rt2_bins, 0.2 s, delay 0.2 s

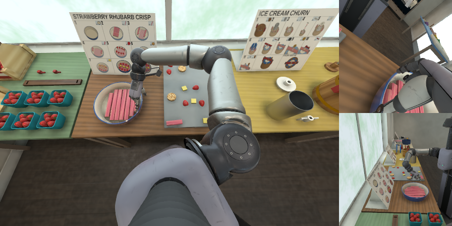R 412 -19 80, -7 4 -100, -71 70 8, 59, tips 13 -9 104, 13 88 104, 5 37 54, -8 35 47. Base. Head -26 67. Camera 103 -27 580, 35 -17 -92, -44 -90 0

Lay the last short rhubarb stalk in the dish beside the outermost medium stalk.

0 112 116 128 127 135 102 69 127 128 128 128 128 128 128 128 129 128 127 131 128 128 128 128 128
